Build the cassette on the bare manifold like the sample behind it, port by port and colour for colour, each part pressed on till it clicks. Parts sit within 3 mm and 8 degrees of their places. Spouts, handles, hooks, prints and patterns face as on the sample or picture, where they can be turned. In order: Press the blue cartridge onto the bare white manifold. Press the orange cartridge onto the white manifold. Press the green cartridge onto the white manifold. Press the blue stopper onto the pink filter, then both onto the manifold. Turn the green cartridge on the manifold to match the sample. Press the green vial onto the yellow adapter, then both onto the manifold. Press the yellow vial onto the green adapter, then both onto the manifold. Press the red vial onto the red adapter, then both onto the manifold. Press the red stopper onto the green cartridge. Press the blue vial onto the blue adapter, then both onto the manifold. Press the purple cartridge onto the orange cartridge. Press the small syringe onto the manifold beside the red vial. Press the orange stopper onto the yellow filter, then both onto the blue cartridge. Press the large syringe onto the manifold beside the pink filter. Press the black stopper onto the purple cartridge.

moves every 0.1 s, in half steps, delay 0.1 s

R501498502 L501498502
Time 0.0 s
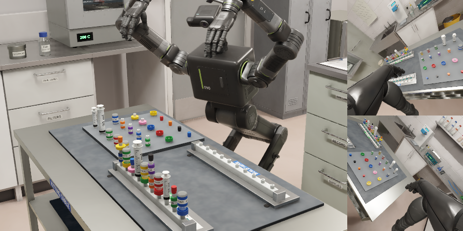C519 R459589769500600500439500421096t515488623i521606624m504606625r487607622l472604602e442586844 L535589675500600500561500579096t515512623i521394624m504394625r487393622l472396602e607591712

R502490504 L503490505e493502495
R505476506498500501500e494494485 L504474507498500501500e485500488
R507458510e492484480 L505454509e478490489
R505446509498500501500e496472479 L506442508498500501500e474478493
R503438505e504462482 L504436507e468468499
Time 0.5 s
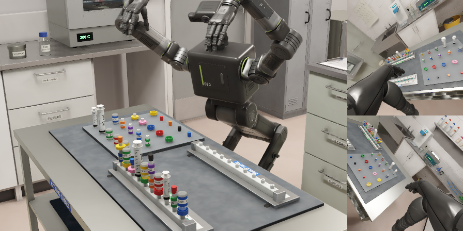C519 R460581770500600499439499421096t515488623i521606624m504606625r487607622l472604602e442582842 L536580676499600499561501579096t515512623i521394624m504394625r487393622l472396602e603589710

R501444502e506462486 L501444502e472466503
R500452500e507462492 L497454499e478466505
R497460499e505464497 L499462498e484470504
R497458499e505464497 L500458500e482470505
R500460500e504466495 L498460501e480470506
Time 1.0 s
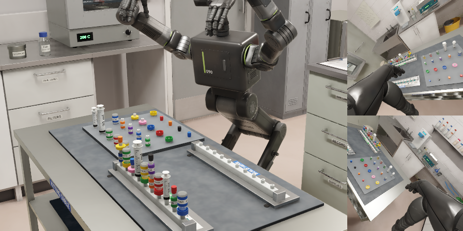C519 R460569770500600499439499421096t515488623i521606624m504606625r487607622l472604602e444572840 L536568676499600499561501579096t515512623i521394624m504394625r487393622l472396602e598580711

R499464498e504468494 L497464499e477474503
R496476497502500499500e499474498 L496476497502500499500e479484499
R495490496e497486495 L495490496e479498498
Le485506497
hold
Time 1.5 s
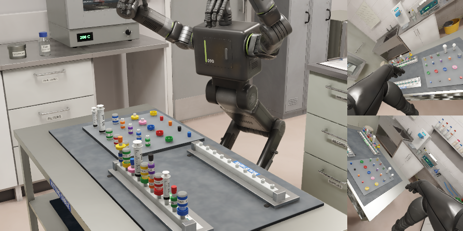C519 R459565769500600500439500421096t515488623i521606624m504606625r487607622l472604602e443568839 L535564675500600500561500579096t515512623i521394624m504394625r487393622l472396602e593578711

hold
hold
hold
B501502498
L501498502 B507508491
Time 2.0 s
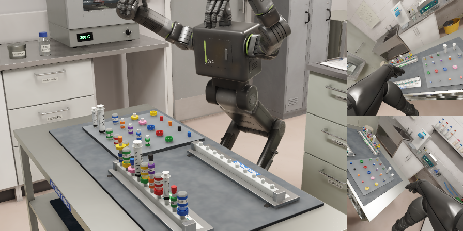C519 R459564769500600500439500421096t515488623i521606624m504606625r487607622l472604602e444567839 L535564675500600500561500579096t515512623i521394624m504394625r487393622l472396602e593578711

B516516481
B525525470
B533533461
B539539453
B543543448
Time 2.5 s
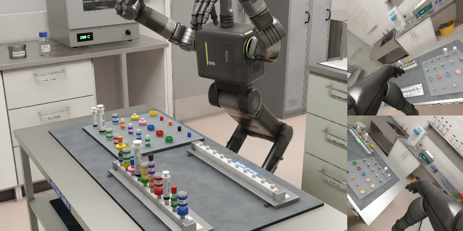C519 R455564762500600500430500429096t515488623i521606624m504606625r487607622l472604602e448567833 L519564660500600500570500571096t515512623i521394624m504394625r487393622l472396602e581578689

B546545445
B546545446
B544543447
B540539452
B535534458
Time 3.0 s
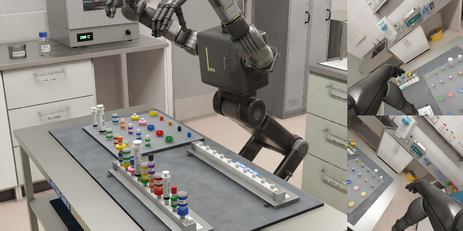C519 R447564751500600500418500443096t515488623i521606624m504606625r487607622l472604602e452568824 L491564639500600501582500557096t515512623i521394624m504394625r487393622l472396602e560578660

B528528466
B518520477
B510511488
hold
hold
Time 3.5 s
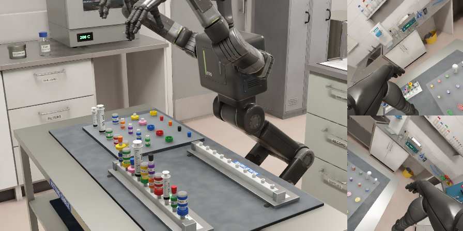C519 R442564747500600500413500450096t515488623i521606624m504606625r487607622l472604602e455567819 L476564631500600500587500549096t515512623i521394624m504394625r487393622l472396602e543578643

hold
hold
hold
hold
hold
